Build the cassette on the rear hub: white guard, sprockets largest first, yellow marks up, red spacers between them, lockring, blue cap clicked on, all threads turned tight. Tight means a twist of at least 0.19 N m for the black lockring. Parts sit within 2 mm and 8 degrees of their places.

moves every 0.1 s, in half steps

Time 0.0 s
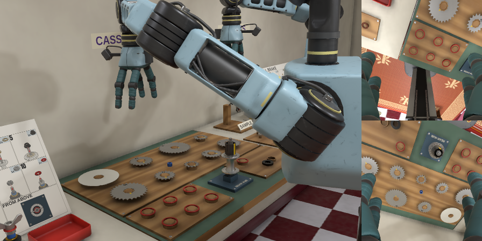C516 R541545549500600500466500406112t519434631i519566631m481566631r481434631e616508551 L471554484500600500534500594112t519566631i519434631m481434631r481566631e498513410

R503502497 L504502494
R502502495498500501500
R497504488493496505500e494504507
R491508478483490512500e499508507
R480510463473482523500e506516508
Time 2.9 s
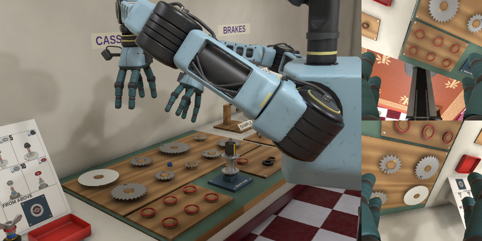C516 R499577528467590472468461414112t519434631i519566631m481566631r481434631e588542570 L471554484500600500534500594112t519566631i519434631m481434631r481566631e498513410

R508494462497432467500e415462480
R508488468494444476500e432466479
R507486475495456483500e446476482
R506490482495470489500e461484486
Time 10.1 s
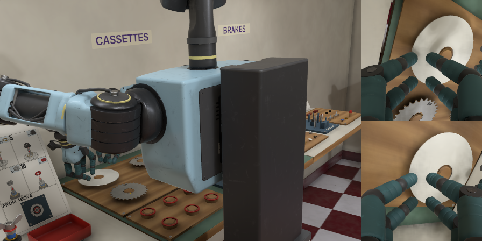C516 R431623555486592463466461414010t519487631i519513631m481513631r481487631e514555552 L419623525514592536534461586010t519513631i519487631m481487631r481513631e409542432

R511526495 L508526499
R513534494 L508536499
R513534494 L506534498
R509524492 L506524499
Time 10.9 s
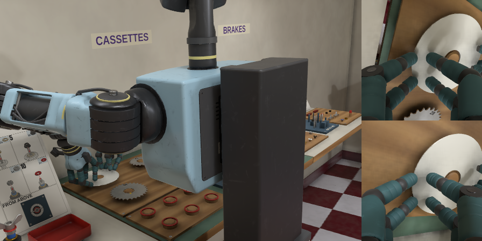C516 R431630554486592463466461414010t519487631i519513631m481513631r481486631e513558551 L420630526514592536534461586010t519513631i519487631m481487631r481513631e410546435

R505500487 L506500504
hold
Rr500502499 L505502502
Rr500503499
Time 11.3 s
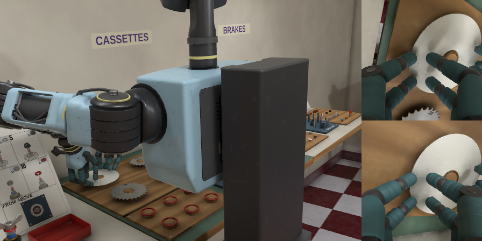C516 R431629554486592464466461414011t519486631i519513631m481513631r481486631e513558551 L421629527514592536534461586011t519513631i519486631m481486631r481513631e410546435

hold
Rr500503499 Lm500502500
Li500502500
Rr500503499 Lm500503500e504530514
Rt500501501e473518477 Le500548504
Rr500504499 Le498568496
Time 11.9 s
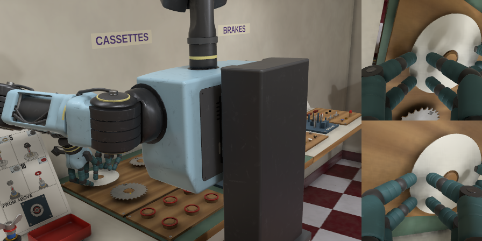C516 R431629554486592464466461414011t519486631i519513631m481513631r481486631e513558551 L421629527514592536534461586011t519513631i519486631m481485632r481513631e410547435

Li500503500m500504499e499582494
Rt500501500 Le503586492
R504500489t500501500 L503502501m500505499
R504496489 L503500501i500504499
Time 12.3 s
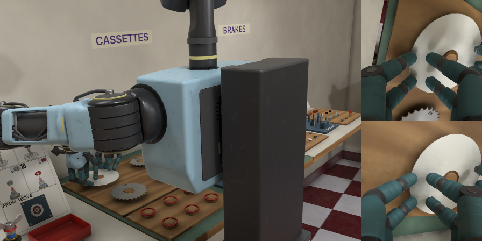C516 R431629554486592464466461414010t519487632i519513631m481513631r481486631e513558551 L421629527514592536534462586011t519513631i519486632m481485632r481513631e409557431

R504490489r500505499 L503492501
R507480491 L506482499m500506498
R519464490501500502500r500506498 L519464498
R537450491t500503499r500507498e522474515 L536448498i500505498
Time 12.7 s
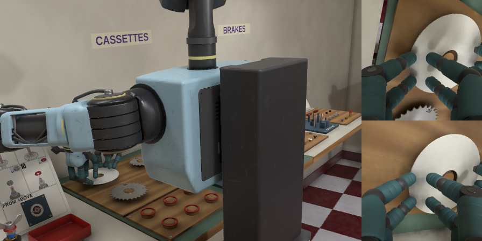C516 R431627554486592464466461414011t519486632i519513631m481513631r481485632e514556552 L421627527514592536534461586011t519513631i519486632m481485632r481513631e409557431

R565440490501504502500r500507497e549460533 L563440499502504499500m500507497
R591436489498506501500t500504498r500508497 L587436500502508499500
R610438488498508501500 L606438498502510499500m500507497
R623442487498510501500r500508497 L615442499500512500500i500505498m500508497
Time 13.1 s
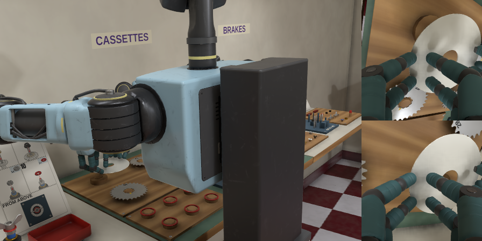C516 R444617553484592465464462415011t519486631i519513631m481513631r481485632e529548560 L432617527515592536536461585011t519513631i519486631m481485632r481513631e409552431

R626448485498510501500r500508497 L618446497500512500500
R628450484497512499500r500509497 L621448498500512500500i500506498
R628452484497512499500e612486507 L621450498502512499500
R630454484497512499500t499504499e614488497 L623454497502514499500m500509497
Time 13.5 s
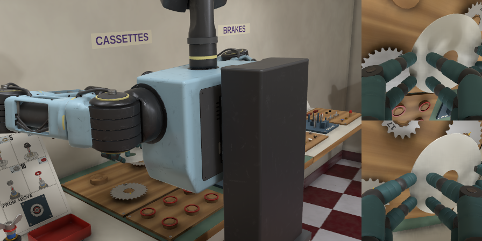C516 R464608552481592467458462418011t519486631i519513631m481513631r481486632e553544564 L451608526516592535542462582011t519513631i519486631m481485632r481513631e411548437

R630456484497512499500 L623456497501514497500
R630458484497512499500r500509496 L623456497501514497500i500506498
R632460483497512499500 L623458497501514497500
R632462483497512499500 L625460497502516499500m500510496
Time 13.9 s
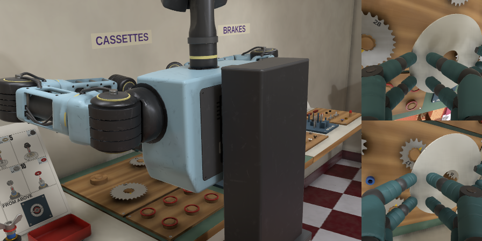C516 R485601550478592468452462421010t518487631i519513631m481513631r481486631e576544559 L470601526519592533548462579011t519513631i519486631m481485632r481513631e416544445

R631464481497512499500t500504498r500509496 L626464499501516497500i500507498
R631468481497512499500 L627466498501514497500m500510496
R631470481497512499500t500504499 L627470498501514497500
R634474482497512499500r500510496 L627472498503514497500m500511496
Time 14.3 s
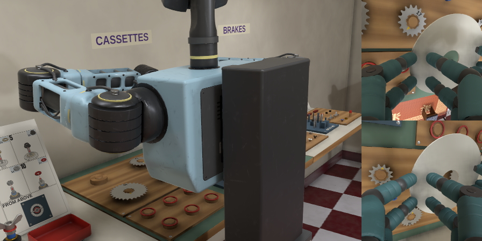C516 R507595549476592470446462425010t518487631i519513631m481513631r481486631e597551547 L490595525522593531554462575010t519513631i519486631m481486631r481513631e424540455

R634478482497512499500e580550412 L629476497503514497500
R634484482497512499500t500505499e568554406 L631480496503512497500
R633490480497510499500e556552402 L631488496501512497500
R631498481497508499500e548536399 L629494497501512497500
